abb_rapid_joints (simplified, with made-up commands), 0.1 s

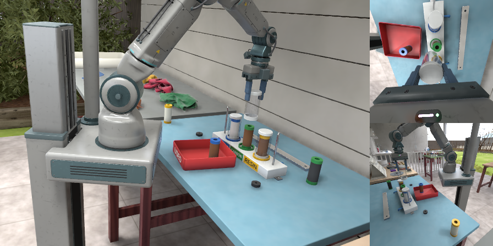R joints 0 30 38 97 -20 61 -73, 510 245 265, -1 0 -100, 89 46 -1, 53. Torso joints 545. Base. Camera 240 -913 557, 1 94 -34, 100 1 7
MoveAbsJ [-0.4,29.8,38.1,96.8,-20.1,60.8,-72.5], v10, fine, tool0;
g_MoveTo 53.0;
Set_torso [544.9];
Set_base [0.0,0.0,0.0];

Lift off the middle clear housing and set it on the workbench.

MoveAbsJ [6.8,25.4,38.6,104.8,-18.2,56.7,-77.9], v400, fine, tool0;
g_MoveTo 48.1;
